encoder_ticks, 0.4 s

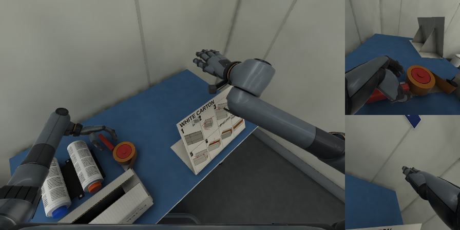R joints 28 60 -36 133 20 -63 56, 577 -130 1167, 40 10 -91, 88 23 41, 28, tips 58 103 74, 33 142 96, 6 153 102, -22 144 97. L joints 15 36 -1 65 91 -89 -39, 472 322 852, -45 -53 -71, -77 64 1, 54, tips 17 -11 124, 27 -82 125, 6 -82 125, -16 -82 121. Torso joints 769. Base. Head 0 52. Camera 126 0 1518, 62 0 -78, 0 -100 0
2372,2731,1644,3558,2271,1330,2685,28,58,103,74,33,142,96,6,153,102,-22,144,97,2213,2463,2042,2783,3082,1039,1607,54,17,-11,124,27,-82,125,6,-82,125,-16,-82,121,769,0,0,2048,2049,2636

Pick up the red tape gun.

2372,2731,1644,3558,2270,1330,2685,28,58,103,74,34,142,96,6,153,102,-22,144,97,2251,2441,2025,2678,3068,1052,1537,54,17,-10,124,27,-82,125,6,-82,125,-16,-82,121,769,0,0,2048,2049,2637
